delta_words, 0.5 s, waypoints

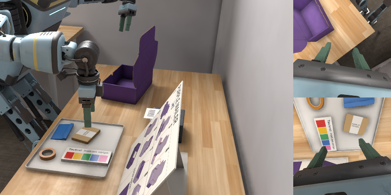R -161 534 917, 0 100 1, -4 -1 100, 89. L -96 440 1658, -13 90 -41, -49 30 82, 60. Base. Camera 656, 2 45 89, 100 -4 0

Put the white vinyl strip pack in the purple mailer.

R left 1 down 5 near 62 tipnear 1 cw 8 L right 0 B500500500
